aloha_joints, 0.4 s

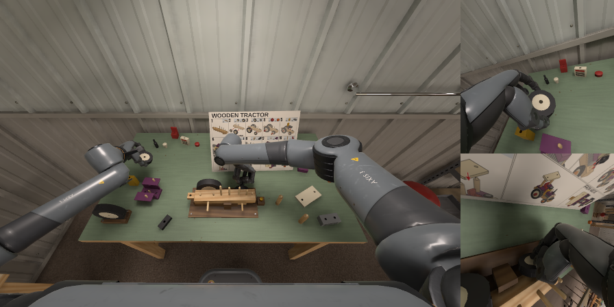R joints 69 22 -93 73 84 -91 108, 484 -54 867, -67 7 -74, 45 -75 -48, 0, tips 23 44 80, 24 48 124, 6 44 75, -13 40 67. L joints 0 69 -25 113 19 -50 84, 562 380 979, 21 -16 -97, -87 -49 -10, 37, tips 17 -11 124, 27 -83 125, 6 -45 64, -14 -43 57. Torso joints 776. Base. Head 0 50. Camera 127 0 1527, 64 0 -77, 0 -100 0
[0.005, 1.202, -0.442, 1.971, 0.339, -0.869, 1.467, 0.39, 0.017, -0.011, 0.124, 0.027, -0.083, 0.125, 0.006, -0.045, 0.064, -0.014, -0.043, 0.057, 1.212, 0.389, -1.625, 1.277, 1.460, -1.592, 1.884, 0.00, 0.023, 0.044, 0.080, 0.024, 0.048, 0.124, 0.006, 0.044, 0.075, -0.013, 0.040, 0.067, 0.776, 0.000, 0.000, 0.000, 0.002, 0.873]

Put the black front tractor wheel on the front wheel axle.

[-0.114, 1.284, -0.484, 2.176, 0.163, -0.862, 1.385, 0.23, 0.021, -0.038, 0.119, 0.025, -0.057, 0.120, 0.006, -0.045, 0.064, -0.013, -0.043, 0.057, 1.212, 0.390, -1.625, 1.279, 1.460, -1.592, 1.886, 0.00, 0.024, 0.044, 0.080, 0.024, 0.047, 0.124, 0.006, 0.043, 0.075, -0.013, 0.040, 0.067, 0.776, 0.000, 0.000, 0.000, 0.002, 0.873]
